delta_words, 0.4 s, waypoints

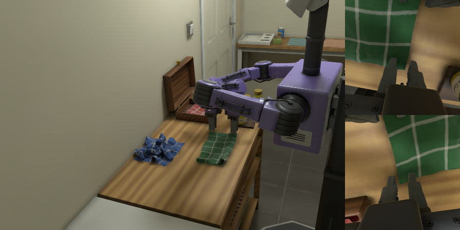R 145 805 1452, 0 100 -5, -38 -5 -92, 22. L 244 806 1412, -3 100 -3, 38 4 92, 22. Base. Camera 1642, -3 45 89, 100 7 0

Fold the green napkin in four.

R right 1 down 15 tipaway 1 L left 1 down 14 near 1 tipaway 0 B500500500
